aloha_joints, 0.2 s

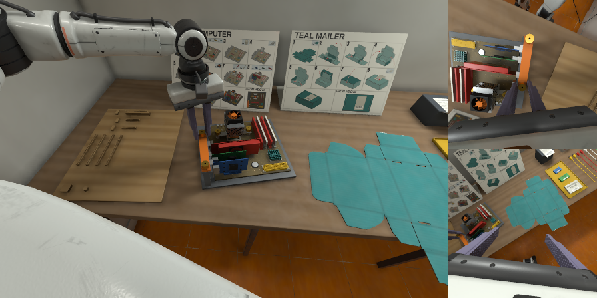R joints 120 56 -69 125 -72 107 -85, 369 -219 390, 42 3 -91, -34 -92 -19, 128. L joints 100 48 -106 96 96 -81 -85, 489 255 119, 0 -1 -100, -75 67 0, 28. Torso joints 385. Base. Camera 141 31 529, 59 26 -77, 40 -92 0
[1.751, 0.834, -1.855, 1.672, 1.680, -1.406, -1.487, 0.22, 2.088, 0.984, -1.199, 2.190, -1.260, 1.871, -1.477, 1.00, 0.385, 0.000, 0.000, 0.000]

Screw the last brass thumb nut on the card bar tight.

[1.745, 0.835, -1.847, 1.674, 1.673, -1.409, -1.004, 0.22, 2.088, 0.984, -1.199, 2.191, -1.260, 1.871, -1.476, 1.00, 0.385, 0.000, 0.000, 0.000]
